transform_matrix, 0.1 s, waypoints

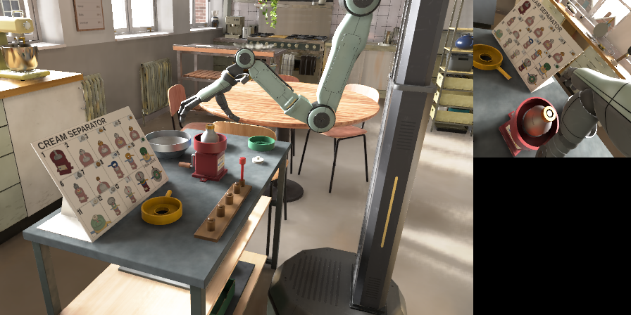R 537 142 206, 0 0 -100, 91 42 0, 115, tips 19 -43 127, 27 154 127, 5 154 128, -16 153 125. Base. Camera 64 1337 599, 27 -88 -38, -95 -30 3
matrix: -0.417 0.909 0.003 0.537 0.909 0.417 -0.001 0.142 -0.002 0.002 -1.000 0.206; gripper: 0.115; thumb: 0.019 -0.043 0.127; index: 0.027 0.154 0.127; middle: 0.005 0.154 0.128; ring: -0.016 0.153 0.125
base: 0.000 0.000 0.000

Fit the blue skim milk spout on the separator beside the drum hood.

matrix: -0.389 0.921 0.003 0.537 0.921 0.389 -0.002 0.144 -0.003 0.002 -1.000 0.205; thumb: 0.020 -0.040 0.129; index: 0.027 0.152 0.129; middle: 0.005 0.151 0.132; ring: -0.016 0.152 0.127
